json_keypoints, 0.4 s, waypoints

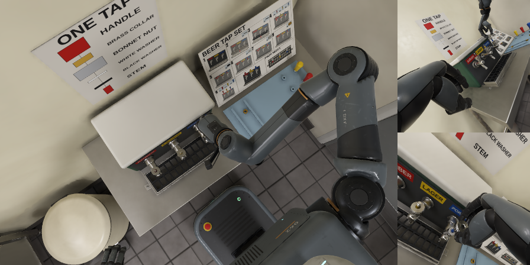R 456 -113 1036, 0 -1 -100, 100 -8 0, 23, tips 17 24 123, 25 63 125, 6 62 124, -14 43 56. L 330 371 976, 37 -39 -84, -61 59 -54, 22, tips 17 -27 123, 25 -66 124, 6 -66 125, -14 -66 121. Base. Camera 316 44 2107, 15 -13 -98, -65 -76 0
{"right": {"points": [456.0, -111.8, 1156.4, 435.0, -111.1, 1036.4, 477.6, -114.7, 1036.5], "thumb": [17.0, 23.5, 123.3], "index": [25.0, 63.3, 124.8], "middle": [5.6, 62.4, 124.4], "ring": [-13.6, 42.9, 56.4]}, "left": {"points": [286.1, 417.7, 1077.4, 317.8, 383.7, 964.8, 343.2, 359.0, 987.3], "thumb": [16.5, -27.4, 123.2], "index": [25.2, -66.0, 124.5], "middle": [5.6, -65.8, 124.9], "ring": [-14.3, -66.2, 121.0]}, "base": [0.0, 0.0, 0.000]}

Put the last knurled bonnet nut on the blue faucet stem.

{"right": {"points": [457.1, -110.4, 1154.3, 444.0, -110.1, 1034.2, 471.6, -112.4, 1034.4], "thumb": [18.1, 33.6, 121.3], "index": [25.0, 57.2, 122.8], "middle": [5.6, 58.4, 123.4], "ring": [-13.4, 42.5, 56.7]}, "left": {"points": [285.7, 417.4, 1077.7, 317.4, 383.4, 965.0, 342.9, 358.5, 987.6], "thumb": [16.8, -26.8, 122.9], "index": [24.8, -66.0, 124.4], "middle": [5.6, -65.6, 124.7], "ring": [-14.0, -65.9, 121.0]}}
